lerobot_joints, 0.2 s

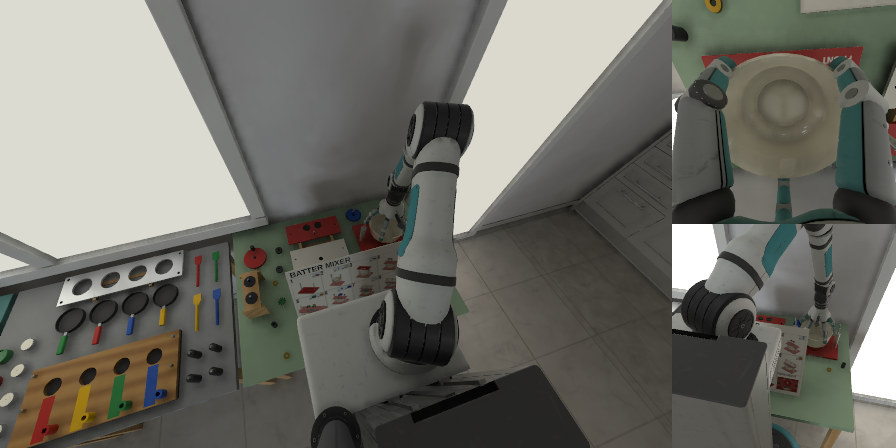R joints 25 52 102 0 25 -58, 525 -219 912, 0 0 -100, 85 53 0, 155, tips 0 -89 146, 83 -28 147, 50 67 147, -49 67 147, -80 -27 147. Torso joints 860. Base. Camera 12 165 1794, 54 -16 -83, -28 -96 0
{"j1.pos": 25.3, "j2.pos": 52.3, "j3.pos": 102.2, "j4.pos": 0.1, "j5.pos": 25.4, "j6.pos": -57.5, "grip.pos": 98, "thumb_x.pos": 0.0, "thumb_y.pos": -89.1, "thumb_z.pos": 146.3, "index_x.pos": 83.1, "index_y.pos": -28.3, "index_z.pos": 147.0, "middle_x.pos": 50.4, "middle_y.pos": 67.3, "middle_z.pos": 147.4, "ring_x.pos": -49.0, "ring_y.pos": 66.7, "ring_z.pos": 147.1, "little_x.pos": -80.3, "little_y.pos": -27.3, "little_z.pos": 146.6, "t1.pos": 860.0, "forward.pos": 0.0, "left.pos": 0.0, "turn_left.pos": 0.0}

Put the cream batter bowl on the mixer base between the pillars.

{"j1.pos": 25.3, "j2.pos": 52.9, "j3.pos": 101.8, "j4.pos": 0.1, "j5.pos": 25.0, "j6.pos": -57.5, "grip.pos": 88, "thumb_x.pos": 0.0, "thumb_y.pos": -72.1, "thumb_z.pos": 150.6, "index_x.pos": 58.0, "index_y.pos": -21.7, "index_z.pos": 153.1, "middle_x.pos": 39.5, "middle_y.pos": 46.8, "middle_z.pos": 151.7, "ring_x.pos": -39.1, "ring_y.pos": 46.8, "ring_z.pos": 151.0, "little_x.pos": -53.4, "little_y.pos": -20.8, "little_z.pos": 151.7, "t1.pos": 860.2, "forward.pos": -0.1, "left.pos": 0.0, "turn_left.pos": 0.0}
